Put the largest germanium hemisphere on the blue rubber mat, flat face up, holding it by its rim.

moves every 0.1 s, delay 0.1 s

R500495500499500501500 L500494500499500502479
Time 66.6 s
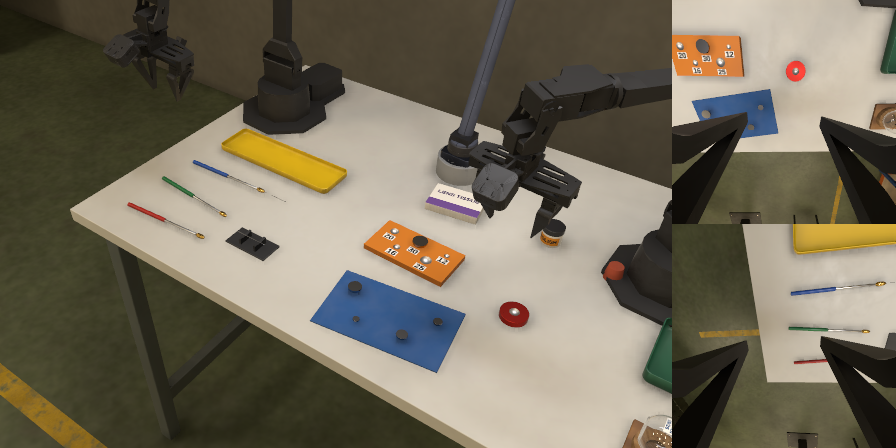C540 R418663542500600501578500437066 L568655434501600500578499437066

L496497507
L491501518
L484509532
L477518545
L473527553
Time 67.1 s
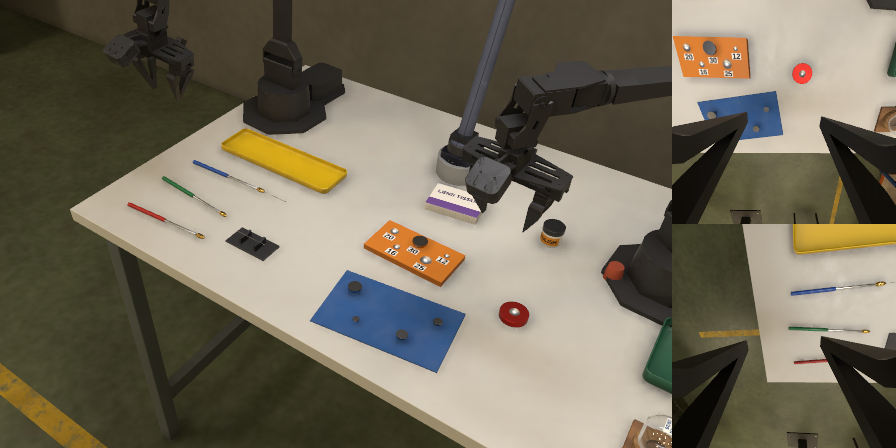C540 R418663542500600501578500437066 L564658441500600500578500438061

L472532557499501500500
L472535558
L472536559
L472538558
L472540556499501501500
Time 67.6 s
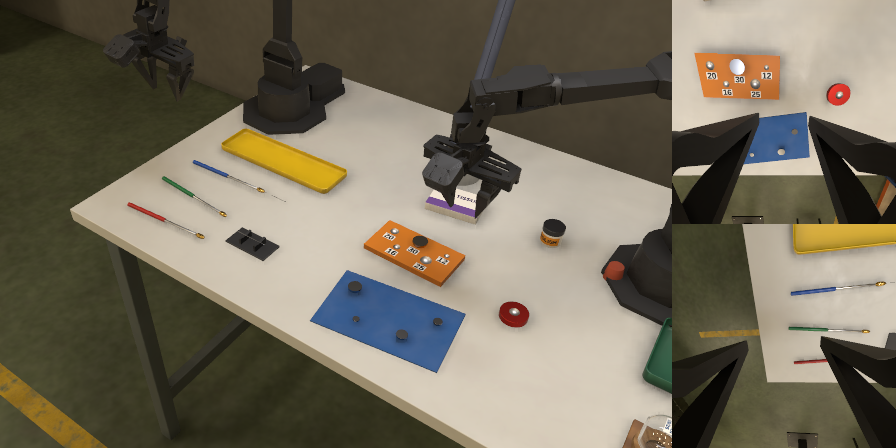C540 R418663542500600501578500437066 L554672462501600499578499438045

L472541552
L473543547499501502500
L478543537
L483541526
L489535516
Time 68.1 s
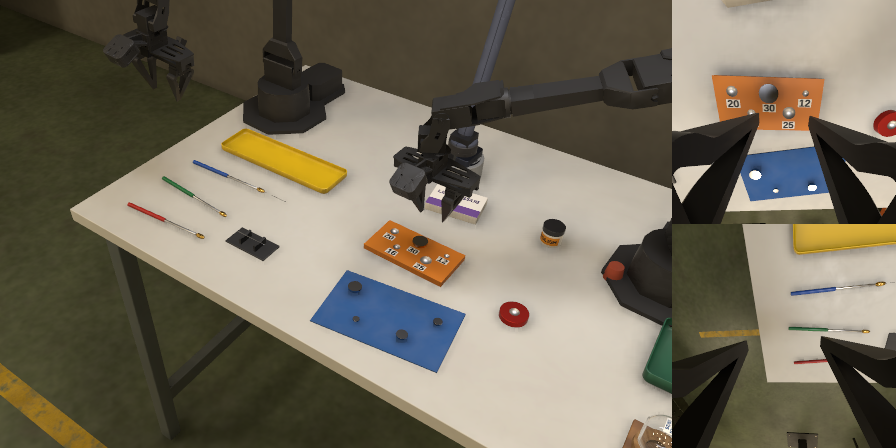C540 R418663542500600501578500437066 L545690479501600498578498437045

L493528508
L497521503
L499513501
hold
L499502501
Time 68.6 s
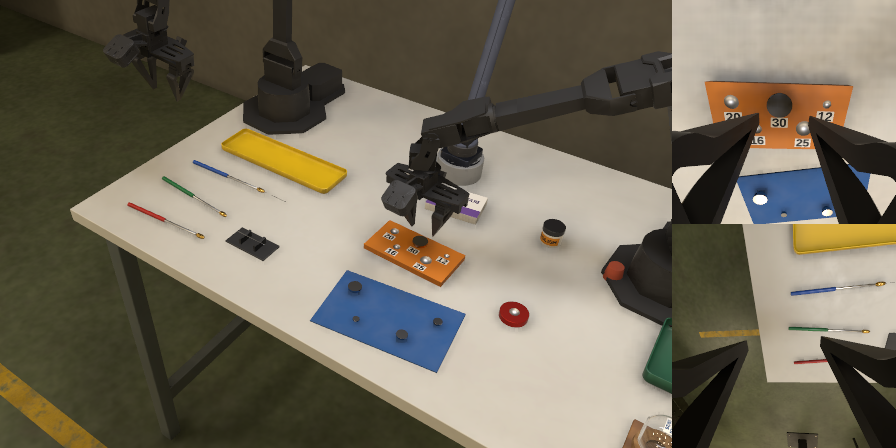C540 R418663542500600501578500437066 L544698481500600498578499437045

hold
hold
L499500501
L498508503500500502500
L496517505499500503500
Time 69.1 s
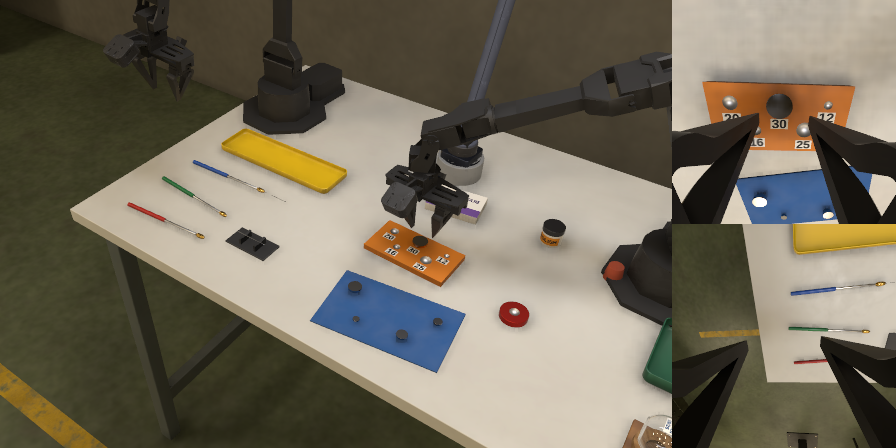C540 R418663542500600501578500437066 L544699481500600498578499437045

L496520505
L497518504
L498512502
L498507502
L498500502500501502500
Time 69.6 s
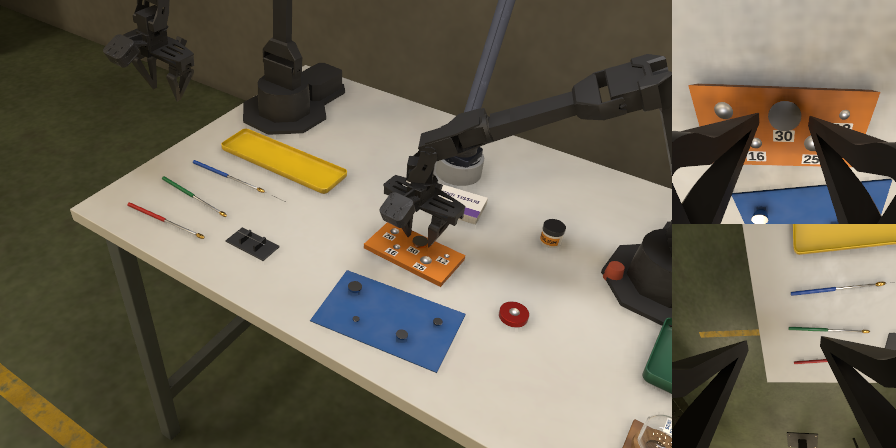C540 R418663542500600501578500437066 L543706482498600497578499437045

L498494502
hold
hold
L498492502501500502496
hold
L498492502501500502496
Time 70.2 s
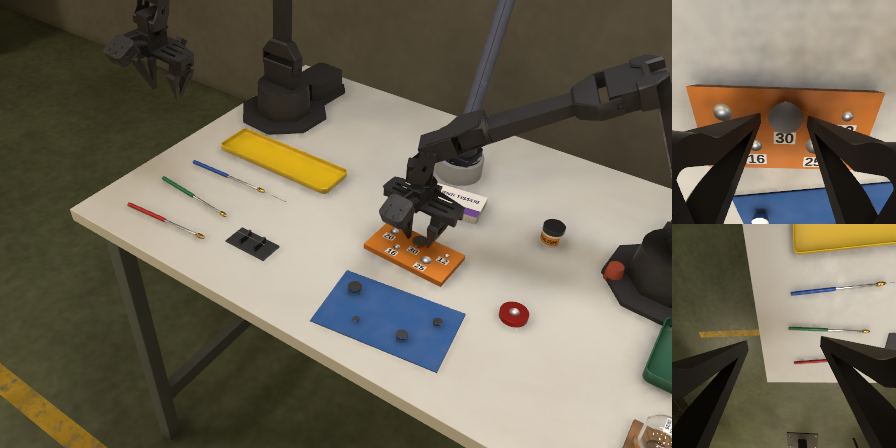C540 R418663542500600501578500437066 L543706482498600497578500437041

L498492502500501502496
L498492501500501502496
L498492501500501502496
L498492501500500502496
L498492501500500502496
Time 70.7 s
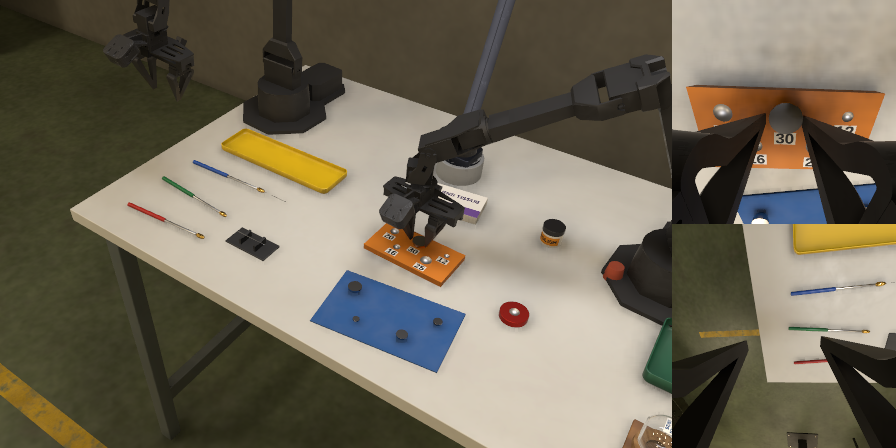C540 R418663542500600501578500437066 L543706482498600497578499437031

L498492502501500502496
hold
L497490502501500503496
L494479502501501505500
L491465503501501506505
L490455501501501507500
L489446499
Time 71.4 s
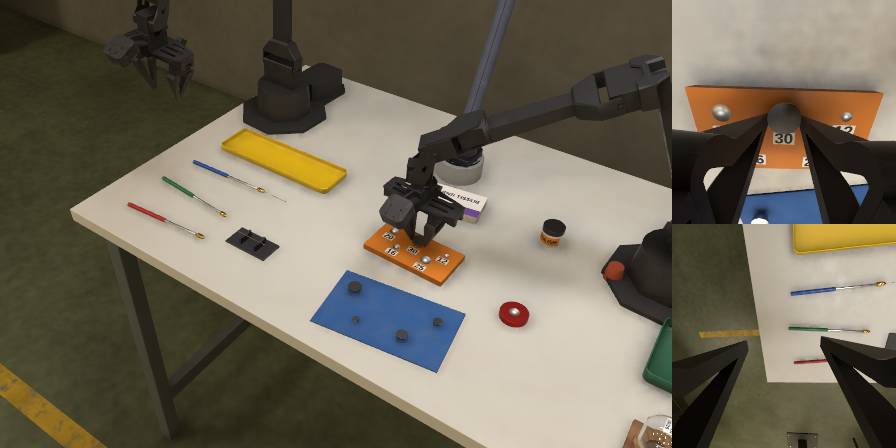C540 R418663542500600501578500437066 L543705482499600497578499437029

L490447496
L490453493
L491462493
hold
hold
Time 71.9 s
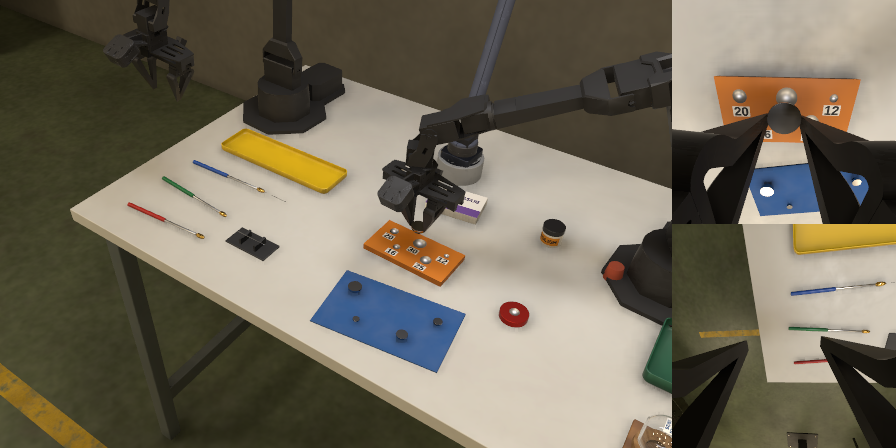C540 R418663542500600501578500437066 L541696480497600497577500437029

hold
L489474487501500505500
L483472473
L475473456501499504500
L470478445501499502500
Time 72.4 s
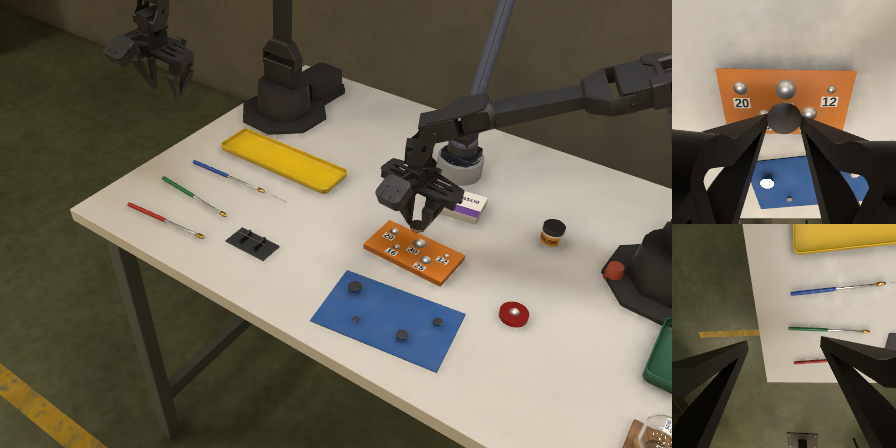C540 R418663542500600501578500437066 L539693476496600497577501436029

L467488438500499500500
L467499435500499499500
L469510439500498499500
L472520447
L479527462500499500500
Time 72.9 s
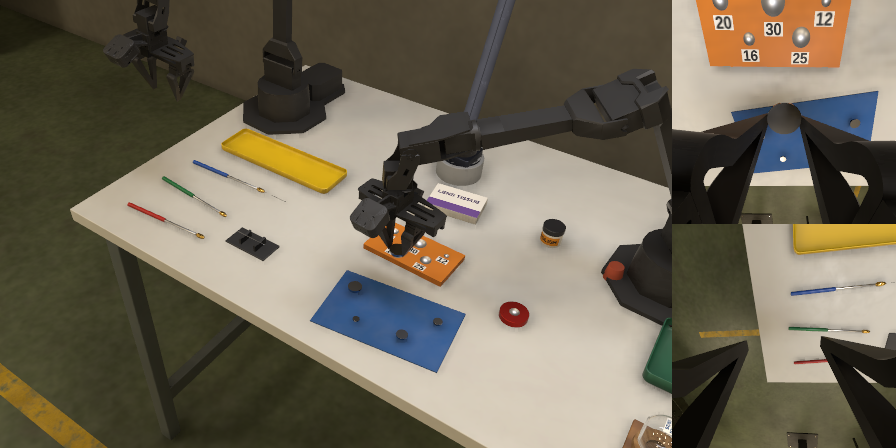C540 R418663542500600501578500437066 L528692453498600497577500436029

L485529475
L490525487
L493519493
L496512497
L499509498
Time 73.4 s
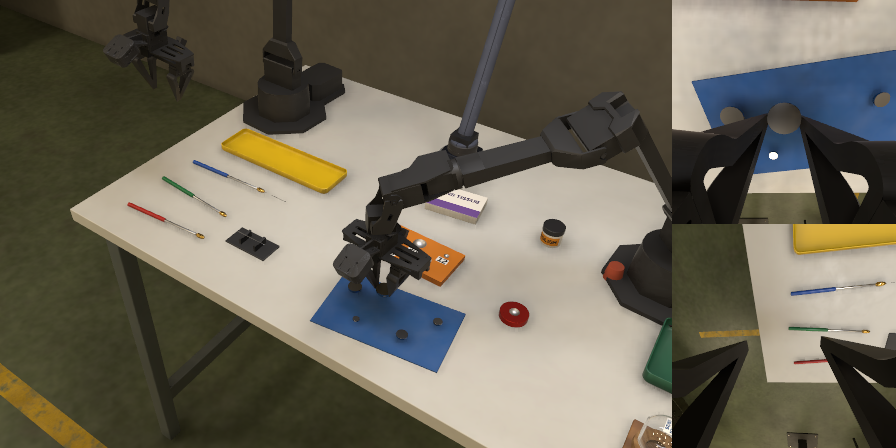C540 R418663542500600501578500437066 L524704445498600497578499437029

L500507499
L499505499
L499502499
hold
hold
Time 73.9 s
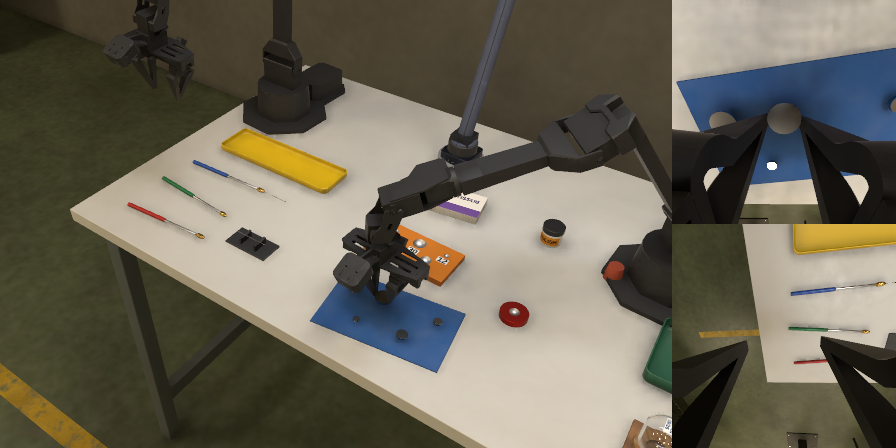C540 R418663542500600501578500437066 L524707445498600497578500437029

L499501500
L499502500
L500502500
L500502500
hold
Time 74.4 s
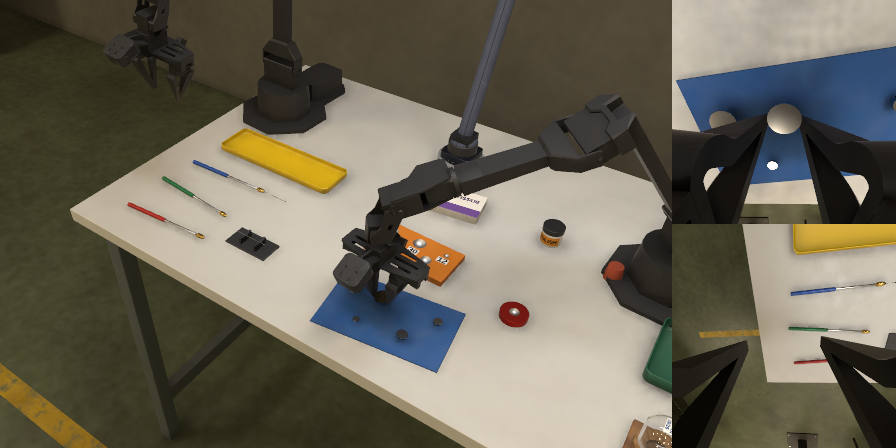C540 R418663542500600501578500437066 L524707445497600497578500437029

hold
L498494501500500502517
L496487501499500504500
L494482501499500505500
L493477501
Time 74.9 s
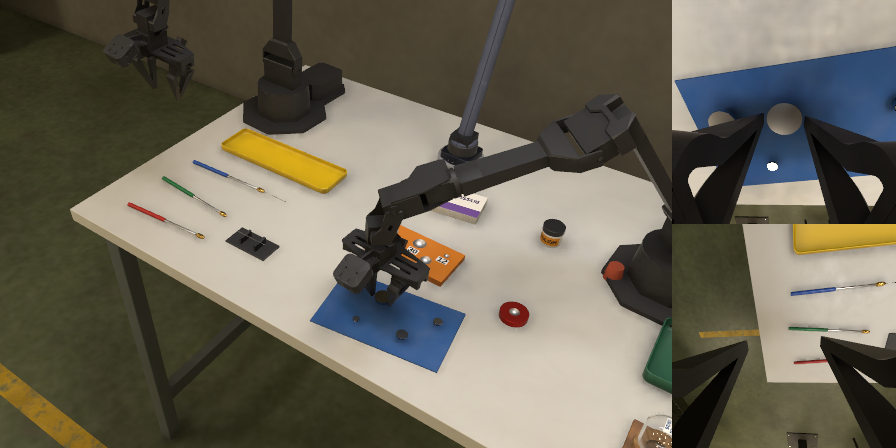C540 R418663542500600501578500437066 L523707445497600497578500437045

L493465501500500506500
L493450501
L495432501
L497417502
L503415503
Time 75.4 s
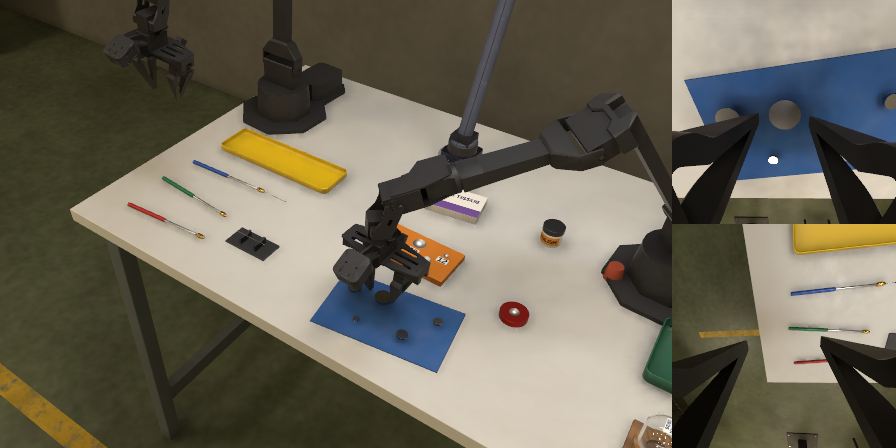C540 R418663542500600501578500437066 L524701445498600497578500437046

L507422504
L506439504
L503454503
hold
hold
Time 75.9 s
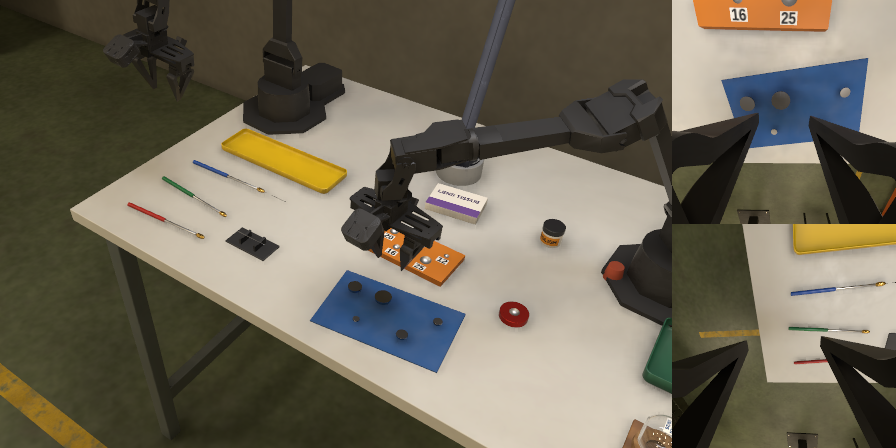C540 R418663542500600501578500437066 L527685446497600497578500437046

hold
hold
hold
hold
hold
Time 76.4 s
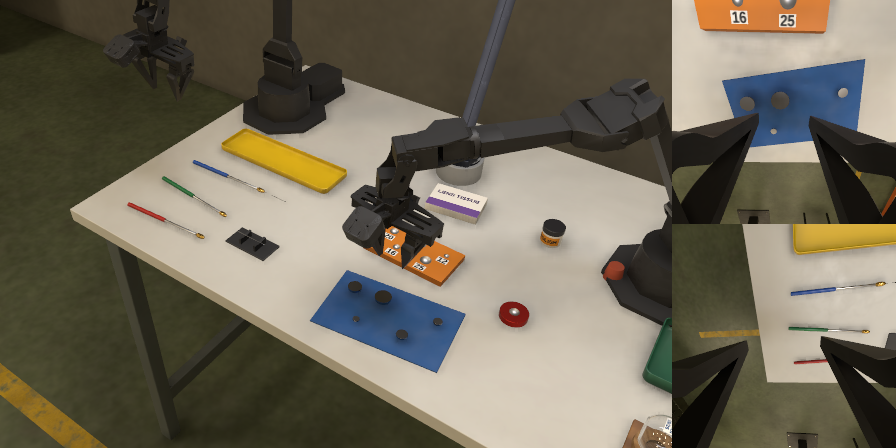C540 R418663542500600501578500437066 L527685446497600497578500437046

hold
hold
hold
hold
hold
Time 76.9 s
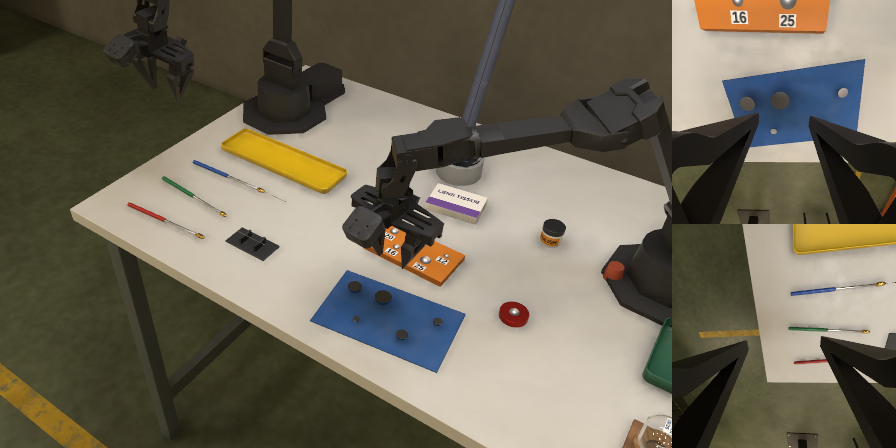C540 R418663542500600501578500437066 L527685446497600497578500437046

done
